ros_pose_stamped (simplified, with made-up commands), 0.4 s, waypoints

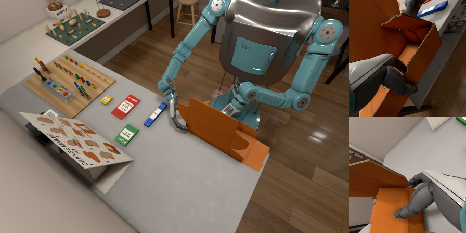R 586 -119 77, -8 98 -18, 84 -3 -54, 76, tips 14 1 124, 21 92 126, 4 92 125. L 481 20 17, -4 1 -100, -92 38 4, 38, tips 15 -21 125, 20 -62 123, 4 -85 123. Base. Camera 1017 118 853, -44 -33 -83, -54 84 -5
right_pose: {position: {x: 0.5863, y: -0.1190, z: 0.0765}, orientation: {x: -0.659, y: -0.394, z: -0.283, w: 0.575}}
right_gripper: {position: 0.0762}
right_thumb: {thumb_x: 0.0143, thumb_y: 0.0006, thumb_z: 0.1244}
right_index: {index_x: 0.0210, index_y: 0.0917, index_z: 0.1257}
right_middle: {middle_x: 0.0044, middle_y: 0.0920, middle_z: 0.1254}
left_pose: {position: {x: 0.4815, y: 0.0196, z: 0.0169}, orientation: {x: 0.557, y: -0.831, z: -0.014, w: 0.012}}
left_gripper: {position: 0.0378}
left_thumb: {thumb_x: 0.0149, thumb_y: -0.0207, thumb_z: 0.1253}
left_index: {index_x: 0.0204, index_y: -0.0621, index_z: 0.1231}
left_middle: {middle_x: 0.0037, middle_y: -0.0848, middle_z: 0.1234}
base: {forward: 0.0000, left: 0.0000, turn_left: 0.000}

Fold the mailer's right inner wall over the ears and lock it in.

right_pose: {position: {x: 0.5812, y: -0.1084, z: 0.0685}, orientation: {x: -0.680, y: -0.419, z: -0.365, w: 0.479}}
right_gripper: {position: 0.0620}
right_thumb: {thumb_x: 0.0156, thumb_y: 0.0140, thumb_z: 0.1248}
right_index: {index_x: 0.0210, index_y: 0.0852, index_z: 0.1262}
right_middle: {middle_x: 0.0037, middle_y: 0.0877, middle_z: 0.1252}
left_pose: {position: {x: 0.4788, y: 0.0218, z: 0.0081}, orientation: {x: 0.560, y: -0.828, z: -0.026, w: 0.020}}
left_gripper: {position: 0.0257}
left_thumb: {thumb_x: 0.0150, thumb_y: -0.0221, thumb_z: 0.1234}
left_index: {index_x: 0.0209, index_y: -0.0597, index_z: 0.1246}
left_middle: {middle_x: 0.0038, middle_y: -0.0686, middle_z: 0.1243}
base: {forward: 0.0000, left: 0.0001, turn_left: 0.000}
